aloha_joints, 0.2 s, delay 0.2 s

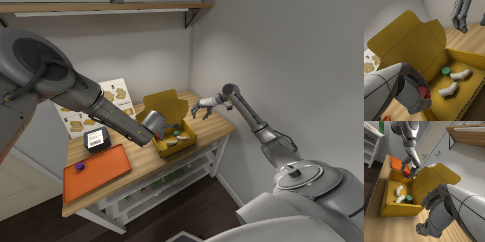R joints 22 48 2 95 87 -79 -45, 631 -400 932, 13 21 -97, 50 83 24, 44, tips 14 21 134, 25 81 136, 7 81 135, -11 81 131. L joints 114 8 -134 97 47 -35 135, 612 -146 899, -2 0 -100, -97 23 2, 25, tips 15 -30 134, 24 -68 135, 7 -74 136, -11 -66 132. Torso joints 752. Base. Camera 130 -41 1457, 66 -32 -68, -43 -90 0
[1.987, 0.131, -2.333, 1.700, 0.816, -0.613, 2.352, 0.24, 0.015, -0.030, 0.134, 0.024, -0.068, 0.135, 0.007, -0.074, 0.136, -0.011, -0.066, 0.132, 0.377, 0.837, 0.035, 1.657, 1.519, -1.378, -0.778, 0.42, 0.014, 0.021, 0.134, 0.025, 0.081, 0.136, 0.007, 0.081, 0.135, -0.011, 0.081, 0.131, 0.752, 0.000, 0.000, 0.000]

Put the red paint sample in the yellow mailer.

[1.715, 0.136, -2.190, 1.581, 0.747, -0.808, 2.199, 0.09, 0.015, -0.048, 0.129, 0.023, -0.061, 0.132, 0.006, -0.063, 0.133, -0.011, -0.065, 0.132, 0.376, 0.837, 0.037, 1.658, 1.521, -1.379, -0.778, 0.42, 0.014, 0.021, 0.134, 0.025, 0.081, 0.136, 0.006, 0.081, 0.135, -0.011, 0.081, 0.131, 0.752, 0.000, 0.000, 0.000]
